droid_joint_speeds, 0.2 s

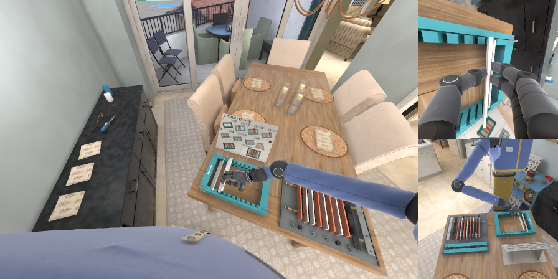R joints 58 39 -101 111 -31 -12 53, 537 65 104, -2 65 -76, 1 76 65, 1, tips 0 -12 176, 15 12 177, -15 12 177. Torso joints 928. Base. Camera 129 21 975, 61 23 -76, 35 -94 -1

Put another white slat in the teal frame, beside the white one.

[-0.04, -0.05, 0.00, -0.07, 0.02, 0.00, -0.04, 1.00, 0.000, 0.000, 0.000, 0.000, 0.000, 0.000, 0.000, 0.000, 0.000, 0.000, 0.000, 0.000, 0.00]
